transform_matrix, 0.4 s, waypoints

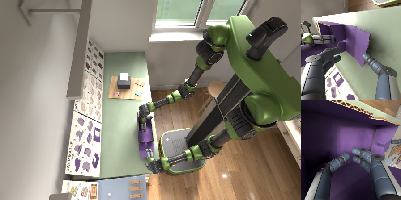R 468 -78 22, 5 56 -83, -11 83 55, 4, tips 0 -10 144, 12 11 147, -12 11 147. L 465 135 61, 6 -78 -63, 13 63 -77, 51, tips 0 37 146, 12 -31 147, -12 -31 147. Base. Camera 591 452 1387, -15 -51 -85, -98 18 6
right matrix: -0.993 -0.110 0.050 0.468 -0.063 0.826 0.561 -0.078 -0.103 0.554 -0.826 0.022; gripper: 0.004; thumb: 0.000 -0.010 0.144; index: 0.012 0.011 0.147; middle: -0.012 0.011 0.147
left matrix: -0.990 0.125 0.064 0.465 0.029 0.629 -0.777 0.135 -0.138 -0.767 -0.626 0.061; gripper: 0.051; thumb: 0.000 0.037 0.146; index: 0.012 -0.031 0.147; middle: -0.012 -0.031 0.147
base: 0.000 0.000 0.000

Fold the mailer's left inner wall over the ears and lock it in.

right matrix: -0.993 -0.109 0.045 0.466 -0.066 0.829 0.556 -0.079 -0.097 0.549 -0.830 0.011; gripper: 0.039; thumb: 0.000 -0.045 0.151
left matrix: -0.989 0.126 0.081 0.462 0.031 0.699 -0.714 0.104 -0.146 -0.704 -0.695 0.080; gripper: 0.042; thumb: 0.000 0.028 0.145; index: 0.012 -0.031 0.146; middle: -0.012 -0.031 0.146
